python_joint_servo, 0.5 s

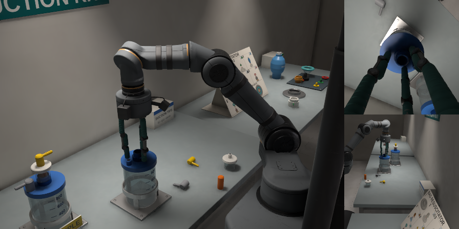R joints 57 -95 35 56 -34 108 -74, 480 130 183, -1 0 -100, -97 23 1, 50. Torso joints 655. Camera -172 782 740, 56 -71 -42, -79 -61 -2
arm.servo_j([1.000, -1.659, 0.610, 0.979, -0.601, 1.893, -1.283])
arm.gripper.move(0.050)
torso.move(0.655)

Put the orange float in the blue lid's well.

arm.servo_j([1.404, -2.051, 0.366, 1.282, -0.567, 1.583, -1.072])
arm.gripper.move(0.042)
